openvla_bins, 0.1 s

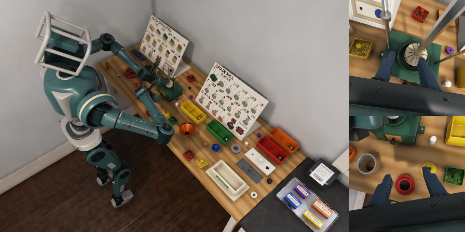R -122 -109 1627, 27 11 96, 88 37 -29, 58. L -73 -239 1753, 52 5 85, 68 58 -45, 43. Base. Camera 1371, 0 -61 -79

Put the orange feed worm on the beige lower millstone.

128 128 128 128 128 128 135 109 119 137 128 113 108 92 128 128 128
